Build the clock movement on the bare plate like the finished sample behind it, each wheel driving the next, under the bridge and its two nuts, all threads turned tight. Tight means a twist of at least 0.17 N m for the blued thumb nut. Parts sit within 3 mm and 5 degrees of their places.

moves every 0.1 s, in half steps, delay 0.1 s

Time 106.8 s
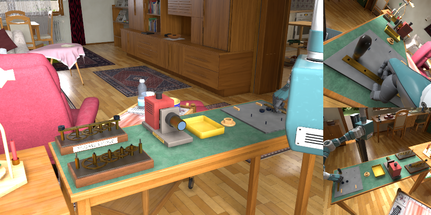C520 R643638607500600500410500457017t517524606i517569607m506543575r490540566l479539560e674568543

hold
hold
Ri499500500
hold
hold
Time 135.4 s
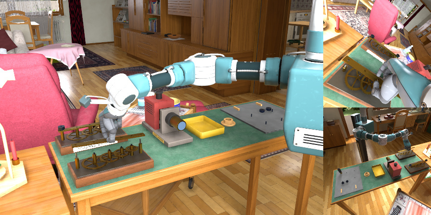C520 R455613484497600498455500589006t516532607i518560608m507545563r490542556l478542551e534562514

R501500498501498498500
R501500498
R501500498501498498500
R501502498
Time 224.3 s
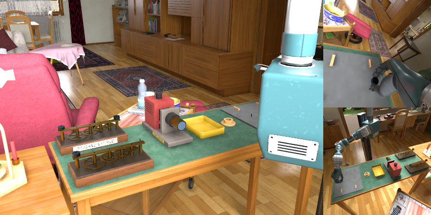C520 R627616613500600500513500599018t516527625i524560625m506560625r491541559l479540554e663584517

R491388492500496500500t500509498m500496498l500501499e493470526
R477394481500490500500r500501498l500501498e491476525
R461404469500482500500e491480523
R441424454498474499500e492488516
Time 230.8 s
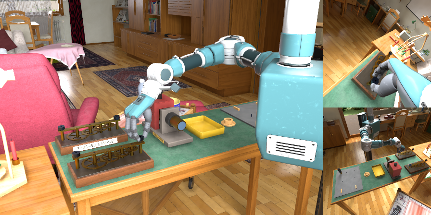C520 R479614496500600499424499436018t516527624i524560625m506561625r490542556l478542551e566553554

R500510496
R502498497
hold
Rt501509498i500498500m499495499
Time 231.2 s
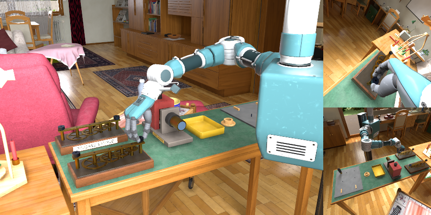C520 R479615496500600499424499436018t515528624i524560625m506561625r490542556l478542551e566553554

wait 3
Rt500506498m500496498
R500500496t500502500i500499500m500499500
Rt500499500i500501500m500501500
Rt500499500i500502500m500502500
Rt500499500i500503500m500503500
Rt500498500i500503500m500503500
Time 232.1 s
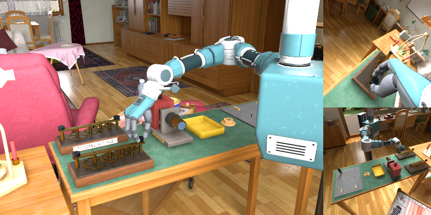C520 R479615496500600499424499436021t515526624i524561626m506563625r490542556l478542551e566553554

Rt500494500i500508500m500507500r500499502l500499501
Rt500489500i500514500m500512500r500499504l501498503
Rt500486500i500517500m500516500l501498505
Rt500489500i500514500m501514500r500499506
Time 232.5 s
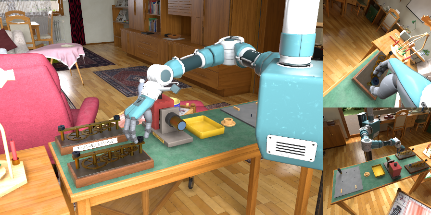C520 R479615496500600499424499436039t515518625i524572626m506572625r490541559l479540553e566553554

Rt500495500
Rr500499505l500500502
Rr500500502
Rr500500502l500500502
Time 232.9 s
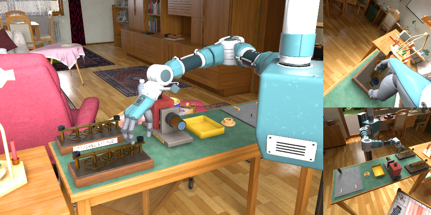C520 R479615496500600499424499436058t515510625i524583626m506583625r490540565l479539557e566553554

Rl500500502
hold
R499500497
R496500495
R492500495
R490498494
R492498495
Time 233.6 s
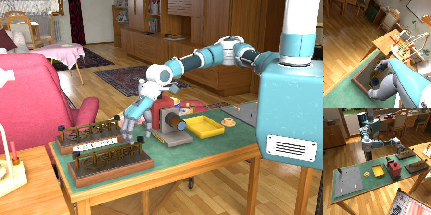C520 R478615495500600499424499436058t515510625i524583626m507583625r490540566l478539559e564553554

R493500493
R491500492
R488500493
R491498492
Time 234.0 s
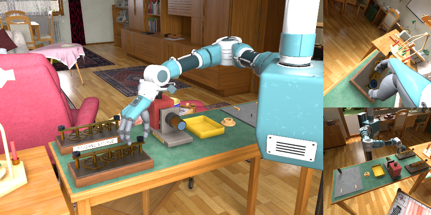C520 R476615494500600499424499436058t515510625i524583626m507583625r490540566l478539559e562553553

R502500482
R508498472
R503498462t501502500
R490498459t502504500
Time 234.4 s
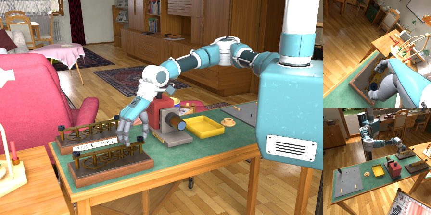C520 R476615492500600499424499436061t513507624i524583626m507583625r490540566l478539559e561553553

R475500468t502507500
R465500485t500509500
R463500507t498509500e477500488
R471498524
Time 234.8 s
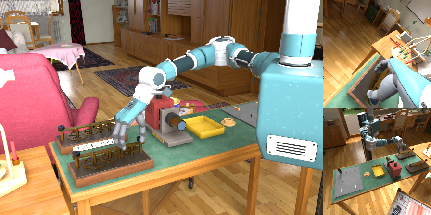C520 R472615486500600499424499436059t519509625i524583626m507583625r490540566l478539559e555553550

R491498534t498501500
R511500535t498498500
R527500524t499496500
R537502509t500492500
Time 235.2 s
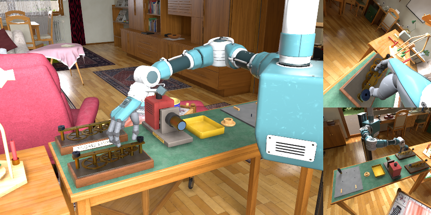C520 R469615492499600499424499435050t515518624i524583626m507583625r490540566l478539559e556553550

R539502486t502490500
R532500471t504490500
R514500459t507495501
R494500456t508500501
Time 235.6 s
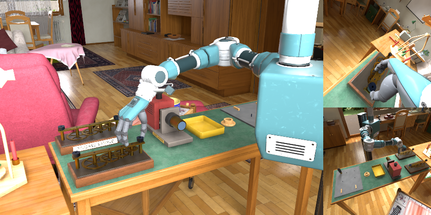C520 R476615492499600499424499436063t512505624i524583626m507583625r490540566l478539559e560553552

R475500468t504503501
R466500486t501506500e468494483
R467500508t499506500e479502489
R473498525t496505500e490508496
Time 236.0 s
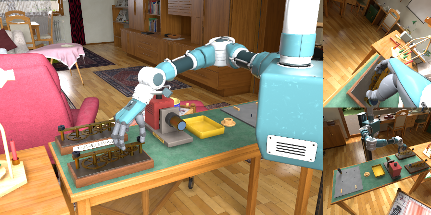C520 R472615486500600499424499436062t521506625i524583626m507583625r490540566l478539559e555552550

R490500536t494503500e510510506
R509502539t492499500
R528502527t493496499
R540500511t495492500
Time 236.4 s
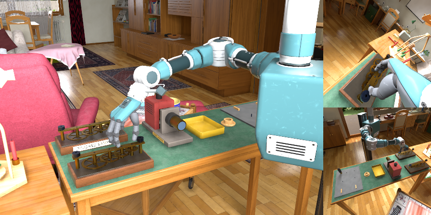C520 R469615493499600499423499436050t515518624i524583626m507583625r490540566l478539559e558554551

R541502488t499491500
R532502471t503491500
R515500460t507494500
R496500457t509499501
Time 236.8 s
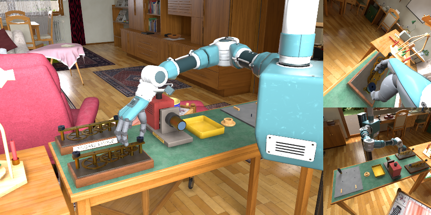C520 R475615492499600499424499436063t508505623i524583626m507583625r490540566l478539559e560553552

R476498466t508504501
R465500481t504507501
R464500506t500510500e479500489
R471500524t496510500
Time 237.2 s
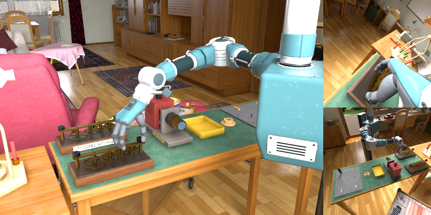C520 R471615486500600499423499436063t521505624i524583626m507583625r490540566l478539559e554553549

R488498538t493507500
R510500537t493502500
R530500523t496498500
R540502508t497494500
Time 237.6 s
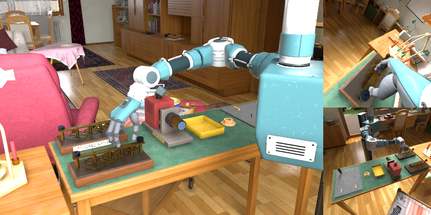C520 R469615493500600499423499436050t515518624i524583626m507583625r490540566l478539559e558554551

R539500486t500493500
R532500471t504491501
R516500458t508494501
R497500456t511500501
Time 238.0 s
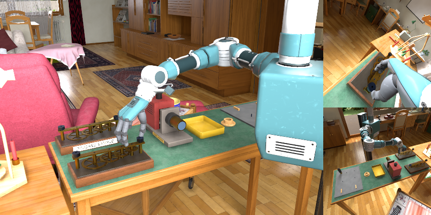C520 R475615493499600499424499436060t507508623i524583626m507583625r490540566l478539559e561553552

R474500465t509504501
R464500482t505508500e467498484
R464500506t501507500e477498488
R474498524t497506500
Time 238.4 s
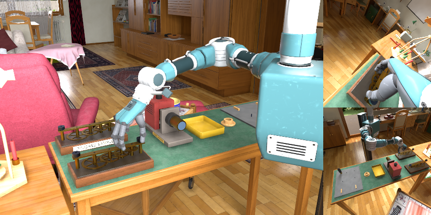C520 R471615486500600499424499436060t521508624i524583626m507583625r490540566l478539559e554553549

R491500534t496503500
R510500537t494500500
R528502527t493496500
R540502511t494491500
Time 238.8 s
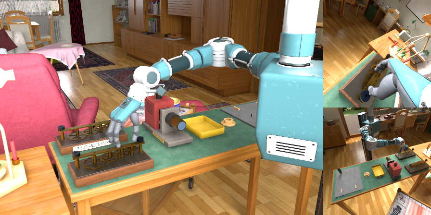C520 R469615493499600499423499436048t517520624i524583626m507583625r490540566l478539559e558554551

R541502488t498488501
R532500471t503488501
R515500457t507492501
R496500457t509498500
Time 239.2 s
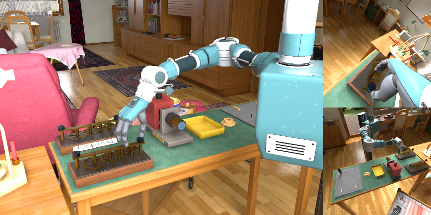C520 R475615493499600499423499436060t507508624i524583626m507583625r490540566l478539559e561554552

R478500467t509504500
R466498483t506509500
R461498502t501511500e475500487
R464500516t496511500
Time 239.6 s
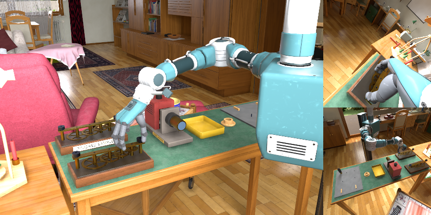C520 R472615487500600499423499436066t521502624i524583626m507583625r490540566l478539559e555553550

R478500517t493507500
Rt494502500
Rt497499501
hold
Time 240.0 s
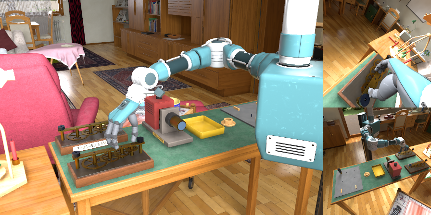C520 R467616489500600499424499436055t517513624i524583626m507583625r490540566l478539559e553554549

Rt499498500
R504500509
R512500526
R524498529
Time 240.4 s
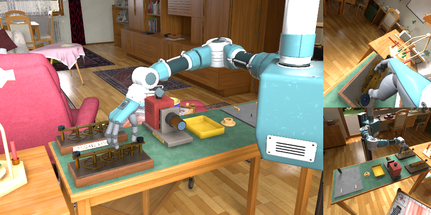C520 R467615490500600499424499435057t515511624i524583626m507583625r490540566l478539559e554554549

R538498514
R540498492
R536500475t503497501
R520500463t506498501
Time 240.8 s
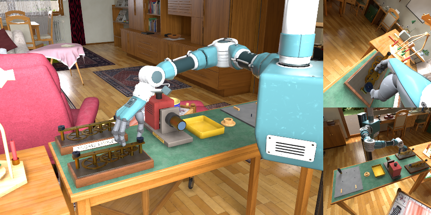C520 R474615494499600499424499435058t509510624i524583626m507583625r490540566l478539559e561554553

R503500457t509501501e480488490
R484500462t508505501e469490485
R468498476t505508500
R461500495t501507500
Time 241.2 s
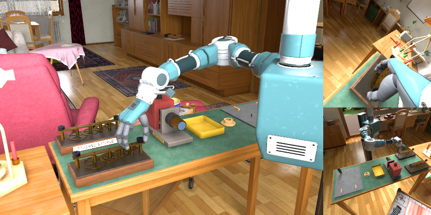C520 R474615487500600499424499435061t519507625i524583626m507583625r490540566l478539559e556552550

R463500515t498505500
R479500530t496501500
R500498538t496499500
R520498532t497497500
